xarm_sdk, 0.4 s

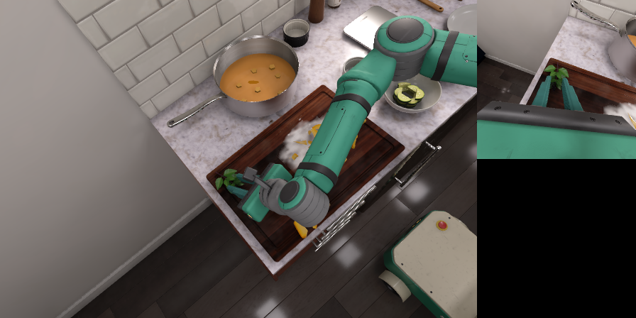R 554 560 50, 68 17 -71, 24 -97 0, 29. Camera 262 646 784, 42 -16 -89, -62 -77 -15
arm.set_servo_cartesian([553.6, 560.3, 49.9, -179.8, -44.9, 13.9])
arm.set_gripper_position(193)

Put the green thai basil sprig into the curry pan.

arm.set_servo_cartesian([558.6, 553.2, 74.5, -179.8, -44.9, 13.9])
arm.set_gripper_position(187)
